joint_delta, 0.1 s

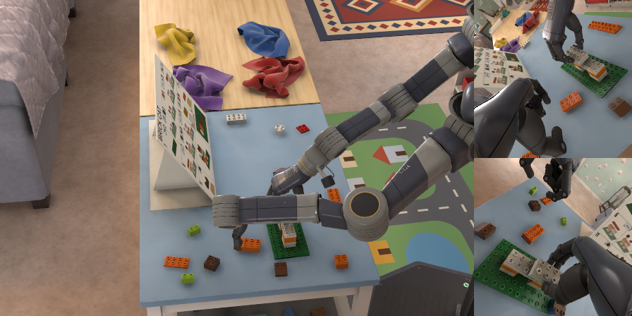R joints -25 45 -44 60 7 -64 41, 490 211 835, 0 1 -100, 90 44 0, 25, tips 14 26 124, 23 66 125, 6 67 125, -10 43 56, -22 42 51. L joints 48 72 -83 35 111 -81 -96, 560 376 872, 0 0 -100, -22 98 0, 27, tips 16 -18 107, 16 -76 108, 7 -44 74, -9 -40 66, -21 -39 59. Torso joints 603. Base. Camera 182 1436 2138, 26 -70 -66, -94 -33 -1

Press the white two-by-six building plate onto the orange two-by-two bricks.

R500498500495499506500485t505535486i498482494m499482492r500499500l501499500 L499500500498500500499499t500500500i500500500m500500500r500500499l500500500 B500500500
